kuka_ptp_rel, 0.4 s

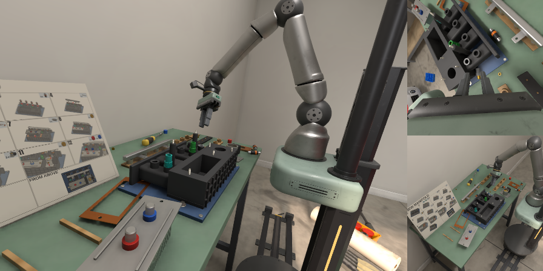R joints 2 19 0 122 41 56 -84, 430 107 149, -12 54 -83, 78 -46 -41, 24. Torso joints 545. Base. Camera 136 852 311, 35 -90 -26, -91 -39 12

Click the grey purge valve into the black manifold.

PTP_REL {A1 5.28, A2 6.01, A3 2.68, A4 9.14, A5 10.27, A6 -10.40, A7 -20.01}
